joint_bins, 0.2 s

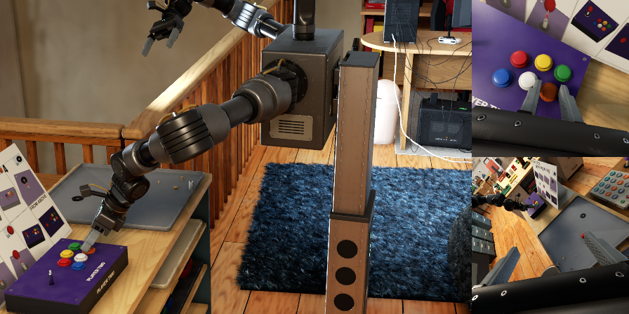R joints 98 47 -67 92 -67 36 -84, 569 -179 1299, 8 82 -57, 87 -33 -36, 110. L joints 92 76 -122 113 -34 -36 -52, 502 513 940, 55 15 -82, 26 -97 0, 30. Torso joints 820. Camera -294 1952 1784, 25 -90 -36, -96 -27 0

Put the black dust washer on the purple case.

128 128 128 129 128 128 128 255 133 129 131 132 118 128 133 89 128
